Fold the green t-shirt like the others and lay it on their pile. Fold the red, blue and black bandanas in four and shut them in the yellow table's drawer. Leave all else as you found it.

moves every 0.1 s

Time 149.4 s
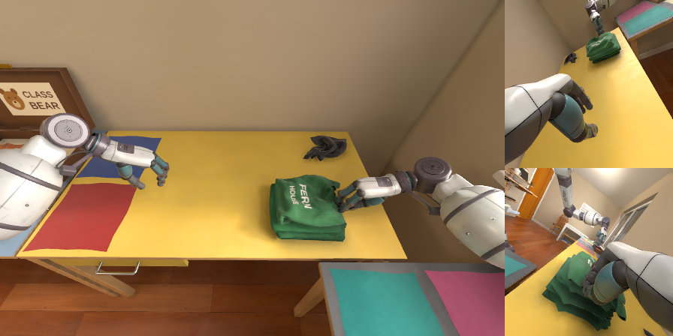C548 R576654340450587500413450499000t520546652i528559654m506556652e653607239 L419639353500600500406500465036t522470653i530414655m506414654e355609246 E500548

Rt503519493i501485493
R499499500i503484493m500496498
R496492500500500497500t504521492i502484493
R492485499500500495500i501484493m501496498e508487503
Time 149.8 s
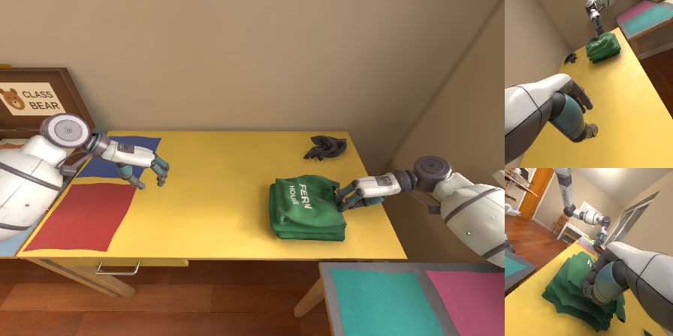C548 R575652340452588500412452499000t520547651i530558654m506555652e653607239 L419639353500600500406500465036t522470653i530414655m506414654e354609246 E500548

R489480499500500493500t504522491i500483492m501496497
R488480499500500493500t504523491i498483492
R487480500500500494500m500495497
R487482500500501494500t504525490i499482491
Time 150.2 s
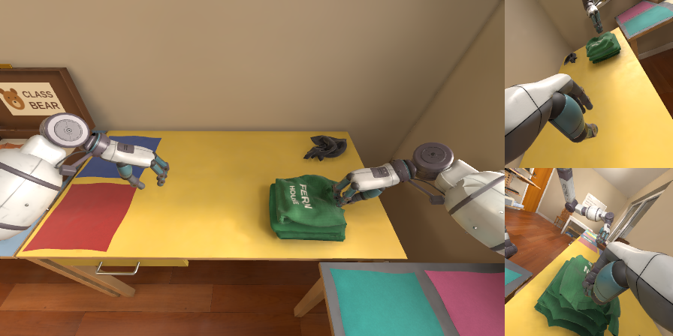C548 R570644340461592500408461499000t520547651i529558653m506555652e656601241 L419639353500600500406500465036t522470653i530414655m506414654e355609246 E500548

R486484499500500494500i499481491
R485483499500500494500t505526489m501494497
R486486499500500495500t504523490i499487492m501499498
R492491499t503516494i499492495m500502499
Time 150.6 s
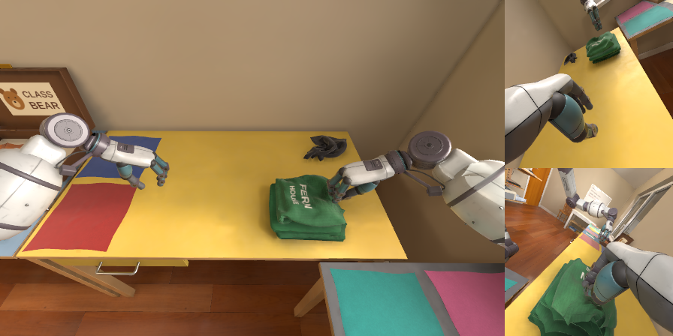C548 R565638339468595500405468500000t520548651i528560654m507557652e657598245 L419639353500600500406500465036t522470653i530414655m506414654e355609246 E500548

Rt502509496i501496497m499503500
R500500500t501500499i502499499m499504501
Rt500493501i501503501m499505502
R501500497500500498500t500492501i500505501m499506502
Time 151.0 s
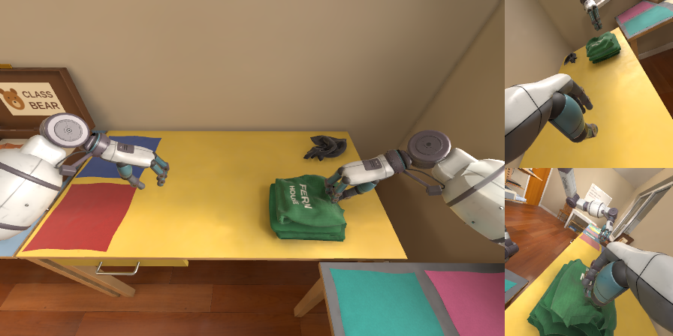C548 R565638339468595500405468500000t520545651i531563654m505563653e657598245 L419639353500600500406500465036t522470653i530414655m506414654e354609246 E500548

R503501493500500495500t500490502i501512502m500512502
R504502490500500492500t500488502i500519502m501515501
R504504489500500491500t500490501i499518500m501515500
R504505489500500490500m500512500
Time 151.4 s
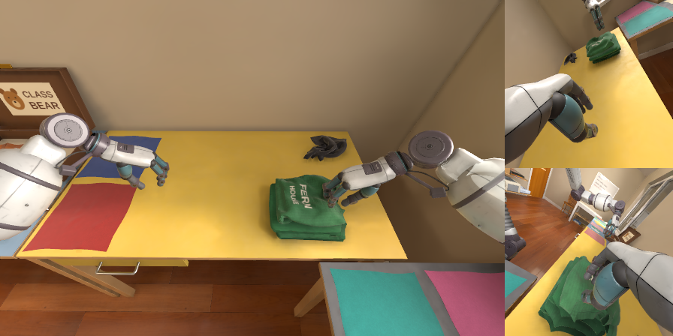C548 R567639335479598500402479500028t520533653i531582655m506579654e659594244 L419639353500600500406500465036t522470653i530414655m506414654e354609246 E500548

R502507489500500490500
R501508491500500490500t501499500i500501500m500503500
R500509492500500491500
R500511494500500493500t501500501
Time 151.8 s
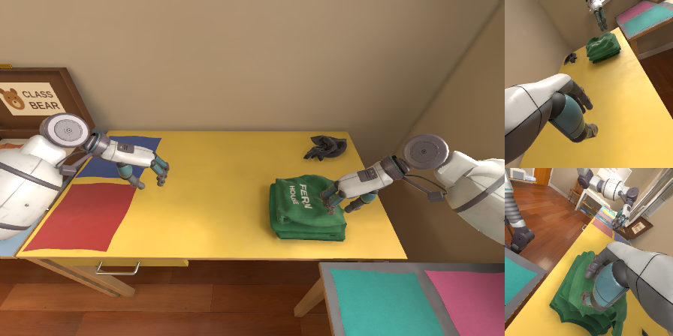C548 R568643332492600500400492500033t521531653i530585655m506584654e661592244 L419639353500600500406500465036t522470653i530414655m506414654e354609246 E500548

R499512495500500494500t500501501i499499500
R499512496500500495500
R499513497500500495500t500501500
R500513499
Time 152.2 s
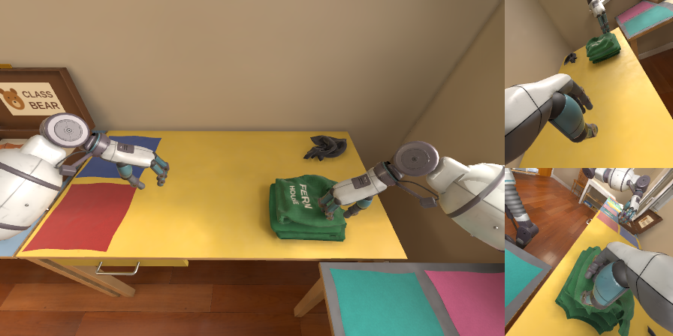C548 R568648330499600500400499500031t521532653i529584655m506584654e660592244 L419639353500600500406500465036t522470653i530414655m506414654e354609246 E500548

R500513500500500498500
R500512500
R500509499
R500505500
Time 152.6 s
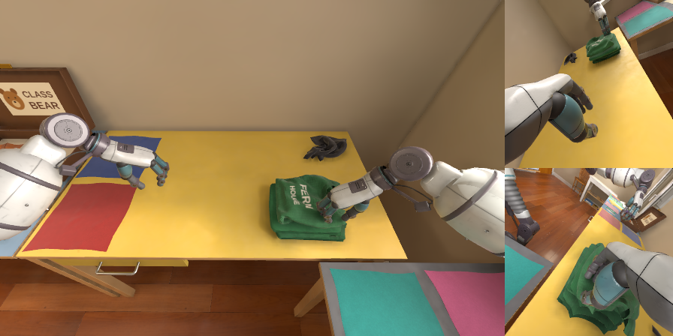C548 R568652330500600500400500500031t521532653i529584655m506584654e659594244 L419639353500600500406500465036t522470653i530414655m506414654e354609246 E500548

hold
hold
R500501500
Ri501500500
hold
Rm500500501
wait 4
Ri499501500
hold
hold
Rm501501500
hold
hold
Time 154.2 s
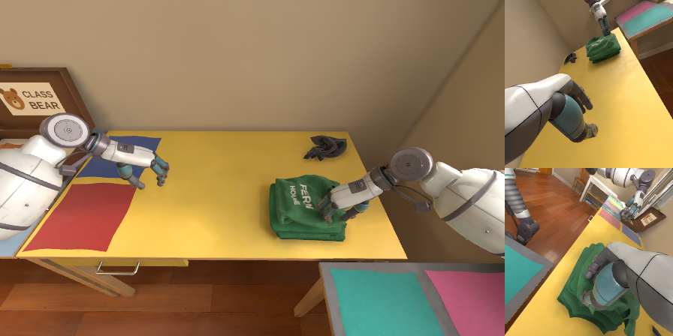C548 R568652330500600500400500500031t521532653i529584655m506584654e659594244 L419639353500600500406500465036t522470653i530414655m506414654e354609246 E500548

Rm500501500
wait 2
R499502500i501500500m499501500
R498505500
R498507500
R498508500m500502501
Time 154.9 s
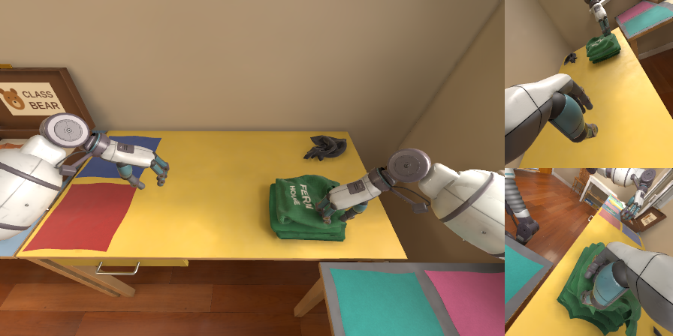C548 R567653330500600500400500500030t521532653i530583654m506582653e659595244 L419639353500600500406500465036t522470653i530414655m506414654e354609247 E500548

R498508500m500503502
R498508500m500504503
R499508500
Ri500503501m500507504
hold
Ri499504501m500509505
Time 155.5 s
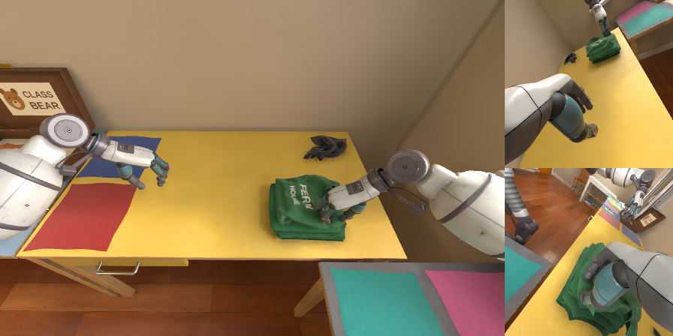C548 R566654331499600501400499500028t521532653i530582654m506580653e658596245 L419639353500600500406500465036t522470653i530414655m506414654e355609247 E500548

Ri499505501m500510505
Rt500503500i500501501m500505504
Rt500506500i500497500m500499502
Ri500496500m500499502
Rt500505500i500496500m500499502
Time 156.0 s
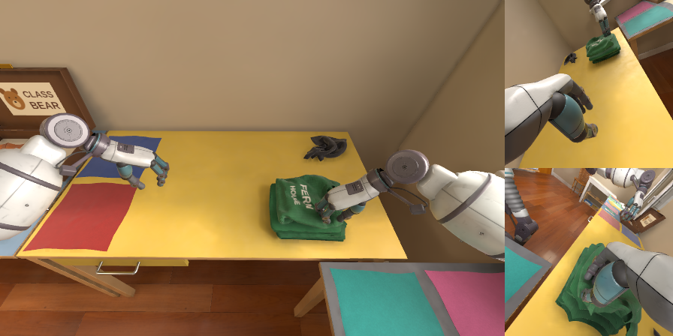C548 R566654331499600501400499500020t521537653i530579654m506576652e659596245 L419639353500600500406500465036t522470653i530414655m506414654e355609247 E500548

Rt500505500i500496500m500499502
Rt500505500i500496500m500504502
Rt500505500i500495500
Rt500506500i500495500
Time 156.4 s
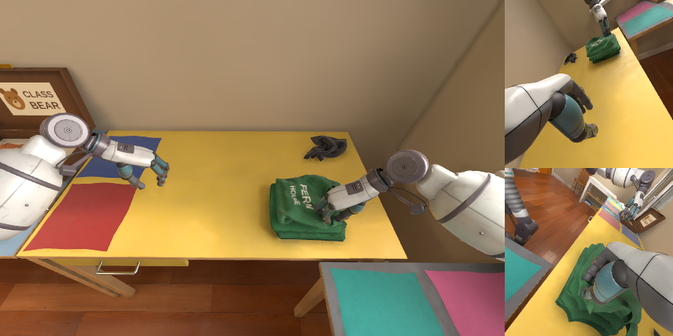C548 R566654331499600501400499500014t521542654i530577655m506576652e658596245 L419639353500600500406500465036t522470653i530414655m506414654e355609247 E500548

Rt500506499i500499499
Rt500506499
Rt500506499
Rt500504500i500499500m500504502
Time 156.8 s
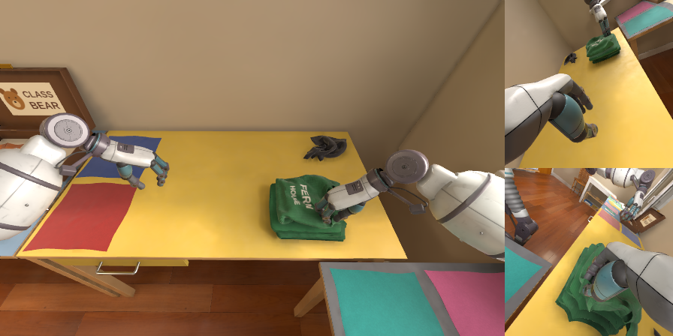C548 R566654331499600501400499500009t521548653i530578654m506577652e658596245 L419639353500600500406500465036t522470653i530414655m506414654e355609247 E500548

Rt500504500i500501500
Rt500504500
Rt500505500m500504502
Rt500506499
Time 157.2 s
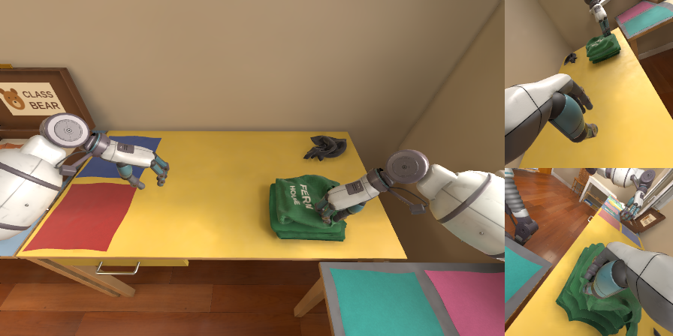C548 R566654331499600501400499500007t521550654i530579654m506578652e658596245 L419639353500600500406500465036t522470653i530414655m506414654e355609247 E500548

Rt501509497i500495499m500501502
Rt502520491i500487496m500497500
Rt504530486i500479493m500493499
Rt504528486i499480493m500493498
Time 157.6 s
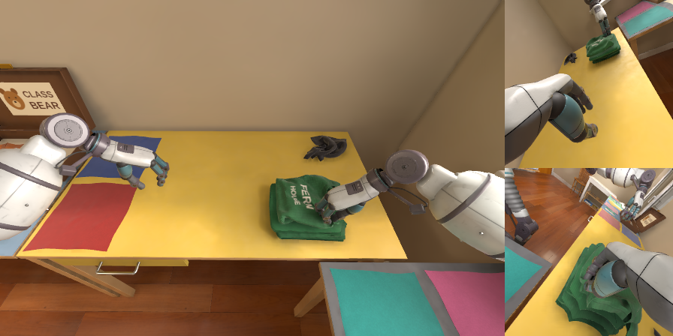C548 R566654331499600501400499500000t522557651i530576654m506575652e658596245 L419639353500600500406500465036t522470653i530414655m506414654e355609247 E500548

hold
hold
R502507500499500499500
hold
hold
hold
hold
R501507500
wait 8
R501499501499501499500
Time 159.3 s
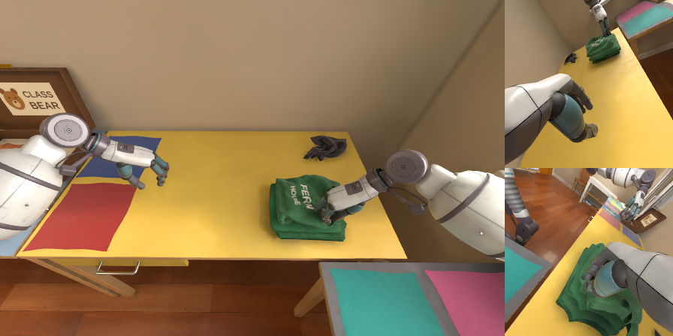C548 R566654330499600501400499499000t521557651i529576654m506575651e658596245 L419639353500600500406500465036t522470653i530414655m506414654e355609247 E500548

R500491501499502499500
R498485502500503499500
R496481502500503499500
R494480501500503499500
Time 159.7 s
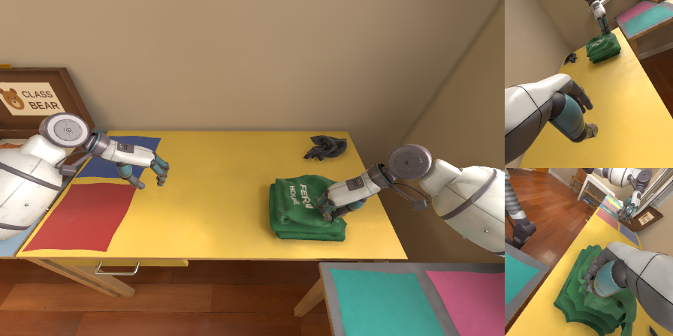C548 R565649331500600500400500503000t521558651i529576654m506574652e659594245 L419639353500600500406500465036t522470653i530414655m506414654e354609246 E500548

R492481501500502499500
R490482502499502498500
R488483503499502498500
R487485503500503498500
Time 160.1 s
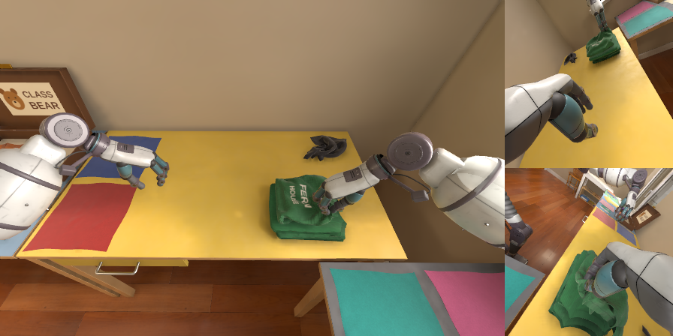C548 R561641332503600500400503506000t521558651i529576654m506574652e658594249 L419639353500600500406500465036t522470653i530414655m506414654e354609246 E500548

R487486502500502498500e496499512
R489489502
R492492502500501499500
hold
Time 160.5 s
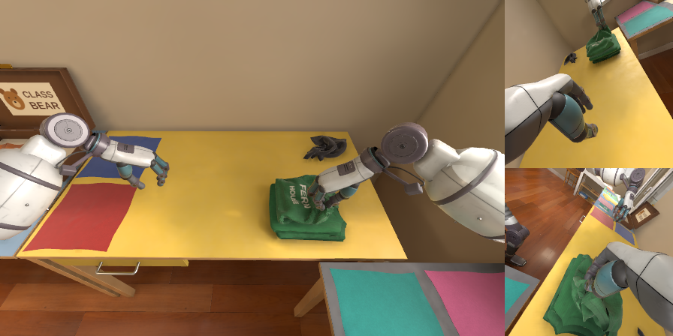C548 R557637332505600500400505508000t521558651i529576654m506574652e656595253 L419639353500600500406500465036t522470653i530414655m506414654e355609246 E500548

R499499500
hold
hold
R506505499500499501500
R511510498500498502500
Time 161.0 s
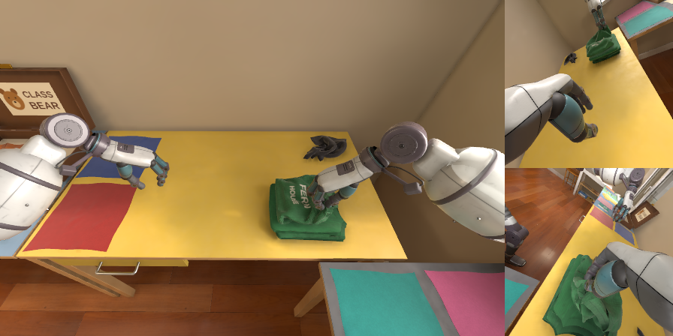C548 R557637332505600500400505508000t521558651i529576654m506574652e656594253 L419639353500600500406500465036t522470653i530414655m506414654e355609246 E500548

R514514498500498502500
R514515498500498502500
R513515498500498502500
R512515497500498502500
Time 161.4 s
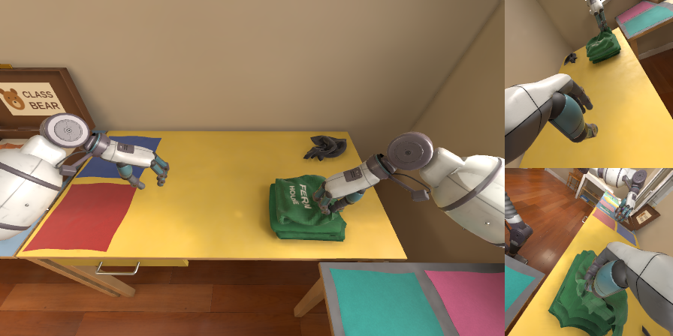C548 R563643331502600500400502505000t521558651i529576654m506574652e658593248 L419639353500600500406500465036t522470653i530414655m506414654e354609246 E500548

R511515497500498501500
R510516497500498501500
R509516498500497501500
R509516498
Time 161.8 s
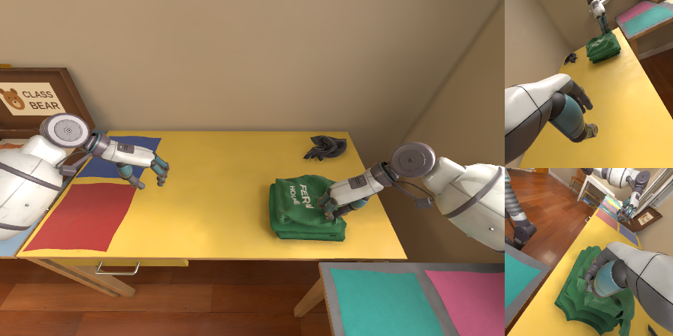C548 R567649330500600500400500502000t521558651i529576654m506574652e659593245 L419639353500600500406500465036t522470653i530414655m506414654e354609246 E500548

R506513498500498500500
R504509498
hold
hold
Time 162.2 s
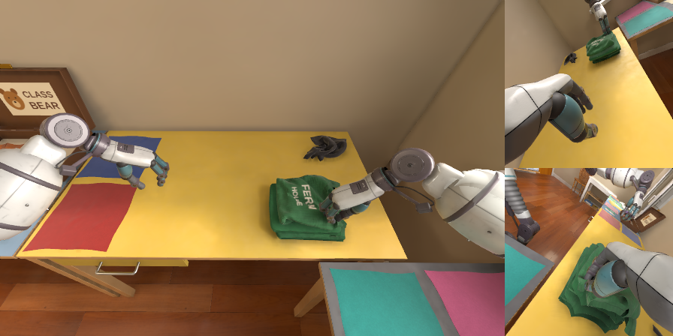C548 R569652330499600500400499500000t521558651i529576654m506574652e660594244 L419639353500600500406500465036t522470653i530414655m506414654e355609246 E500548

R501501500
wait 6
Rt504522489i500483494m500497499
R502500500t502502497i501494498m500504501
R503500500t500479501i501507500m500511502
R504501500t500472502i500512501m500513503
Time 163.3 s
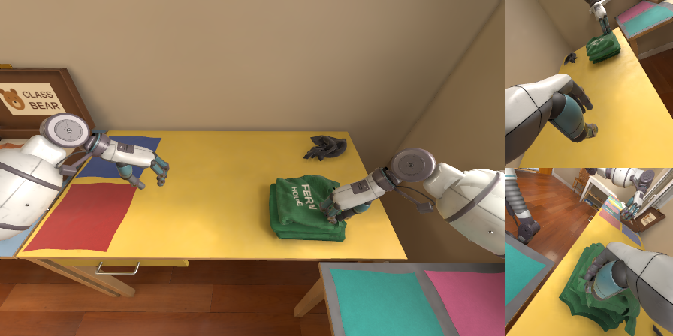C548 R569652330500600500400500500004t522553651i530576653m506579653e660593243 L419639353500600500406500465036t522470653i530414655m506414654e355609246 E500548

R503501500t500471502i500514501m500512502
R503500500t500486501i500507501m500508501
R502500500t500496500i500502500m500506501
R503500500
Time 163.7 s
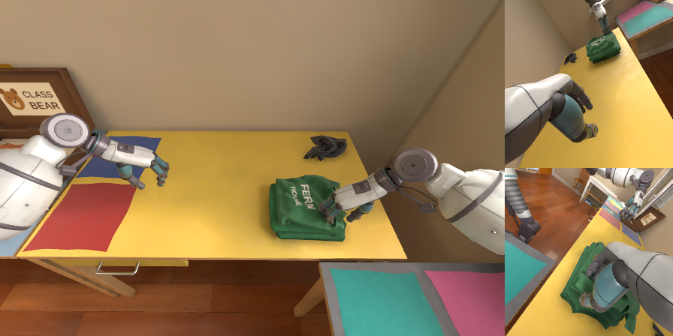C548 R571653330500600500400500500042t521527653i530589655m506590655e660593243 L419639353500600500406500465036t522470653i530414655m506414654e354609246 E500548

Rm500502500
R503500500m500501500
R503501500m500499500
hold
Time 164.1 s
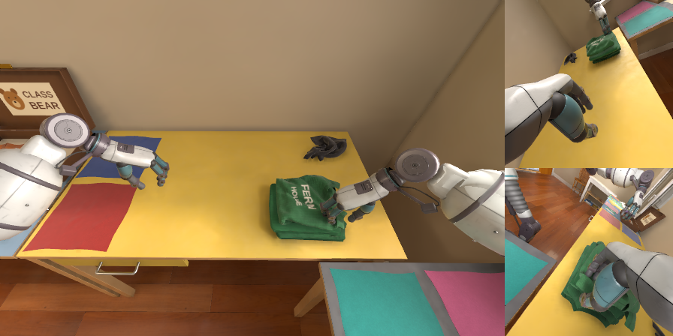C548 R572653330500600500400500500042t522527653i530589655m506592655e661592242 L419639353500600500406500465036t522470653i530414655m506414654e355609246 E500548

R502500500m500498500
R503500500m500498500
Ri500499500m500498500
Rm500498500
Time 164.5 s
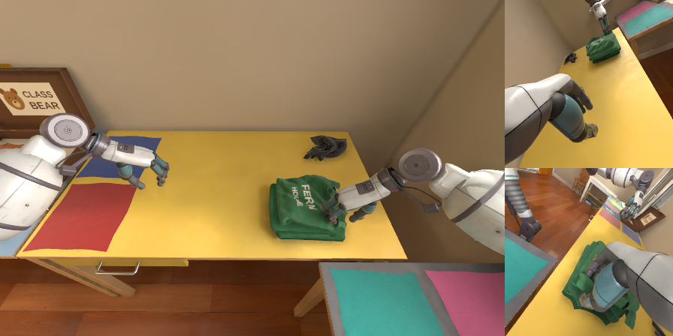C548 R573653330500600500400500500041t522527653i530589655m506590655e661592242 L419639353500600500406500465036t522470653i530414655m506414654e355609246 E500548

Rm500498500
hold
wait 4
R501491501500500502500
R502482501500500504500m500499499
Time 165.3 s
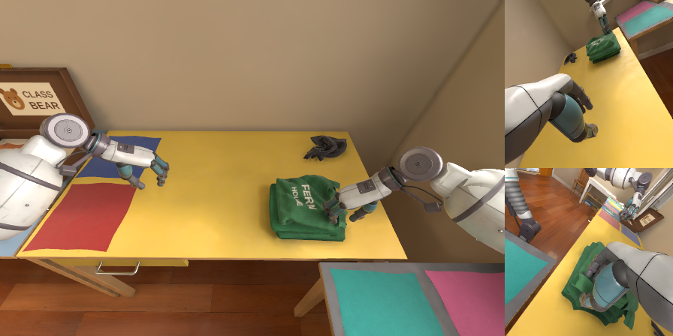C548 R573650330498600500400498500040t522527653i530588655m506588655e661591242 L419639353500600500406500465036t522470653i530414655m506414654e355609246 E500548

R504476502500500505500
R504477503500500506500m500501500
R505478506500500507500
R506481509500500507500
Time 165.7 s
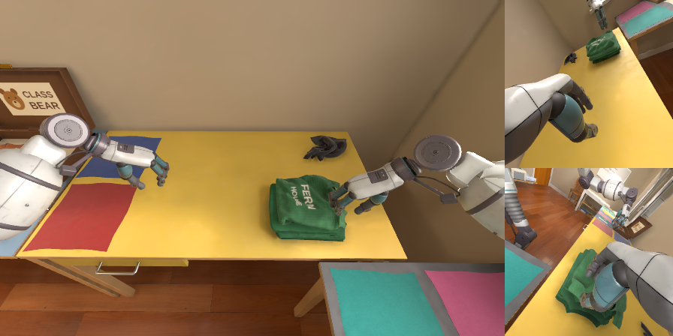C548 R574641332489599500401489500040t522527653i530588655m506588654e663588241 L419639353500600500406500465036t522470653i530414655m506414654e354609246 E500548

R507483513500500507500
R508485516500500507500
R508488518500500506500e497503509
R508490519500500505500
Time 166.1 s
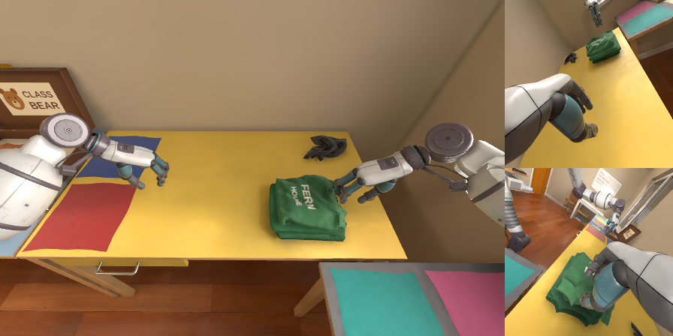C548 R577635338480598500402480500040t522527653i530588655m506589654e662588242 L419639353500600500406500465036t522470653i530414655m506414654e354609246 E500548

R507492521500500505500
R507493521500500505500
R506497516
R504498511500500502500
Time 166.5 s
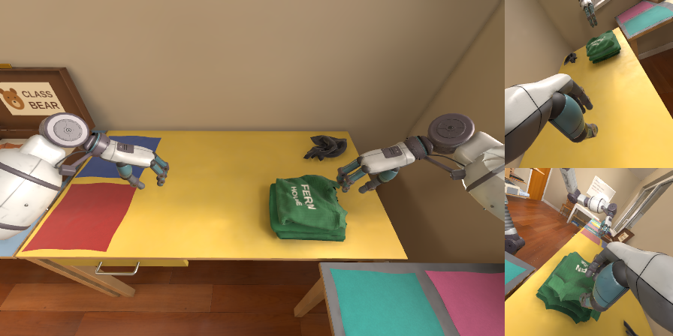C548 R579632345475597500403475500040t522527653i530588655m506589654e660592247 L419639353500600500406500465036t522470653i530414655m506414654e354609246 E500548

hold
hold
hold
R495502503500500499500t500501500i500498500m500498500
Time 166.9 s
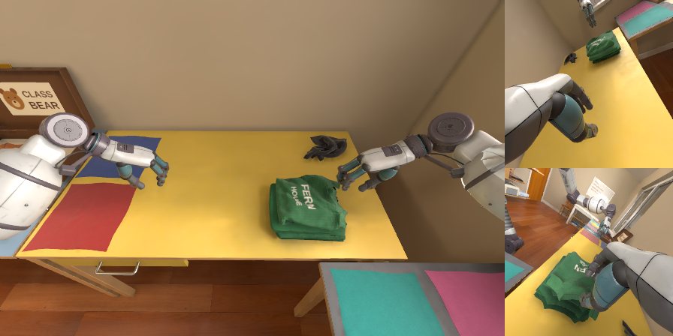C548 R579632346474597500403474500040t522527653i530588655m506589654e659592248 L419639353500600500406500465036t522470653i530414655m506414654e354609246 E500548

R490503507500500498500t500500501i501500500m500499500
R486504509500500497500t500508499i500495499m500497499
R487504509t500501500i500499500m500499500
R487505508500500498500t500501500
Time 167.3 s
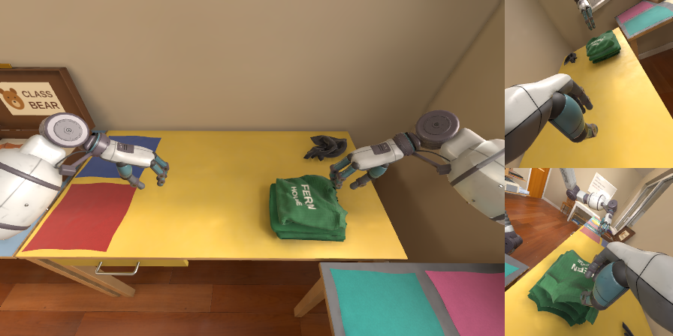C548 R574634349477597500403477500034t522531653i530585654m506586654e656595252 L419639353500600500406500465036t522470653i530414655m506414654e355609246 E500548

R488506507500500497500t501511498i500494499m500497499
R487506507500500497500t500501500i500499500m500499500
R488508507500500497500t500504499i500497500m500498500
R488509507500500497500t499495501i500503501m500500501
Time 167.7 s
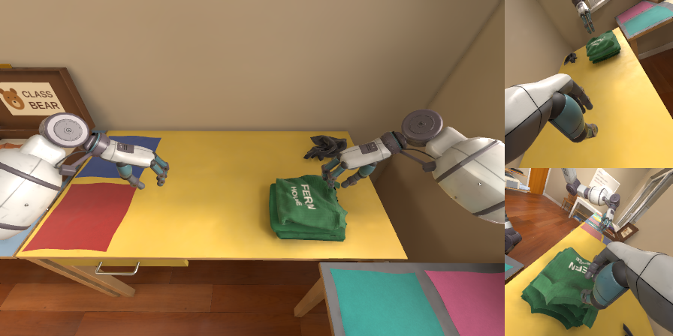C548 R570637352481598500402481500028t522535652i530582654m506585654e653598257 L419639353500600500406500465036t522470653i530414655m506414654e354609246 E500548

R489510506500500497500
R491511504501500497500
R492512503501500497500
R494514502
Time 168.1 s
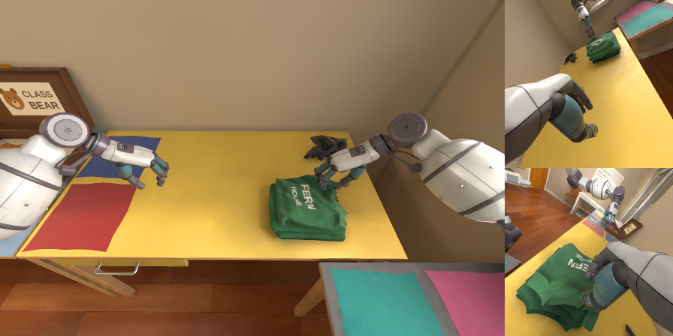C548 R566642354485599500401485500032t521532653i530584655m506585655e650600260 L419639353500600500406500465036t522470653i530414655m506414654e354609246 E500548

R496514501500500499500
R498516500e498502500
R498516500
R499515500
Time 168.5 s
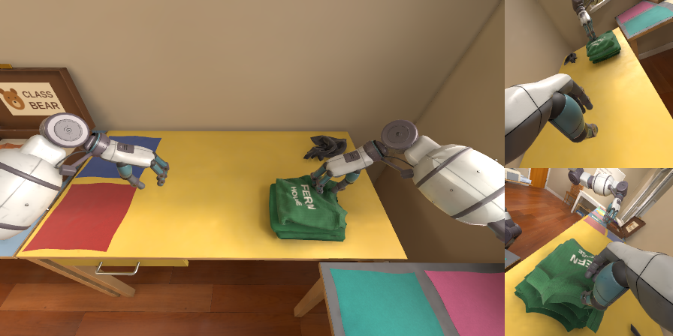C548 R565648354486599500401486500032t521532653i530584655m506585655e649602260 L419639353500600500406500465036t522470653i530414655m506414654e354609246 E500548

R499515499
R499512500
R499509500
hold
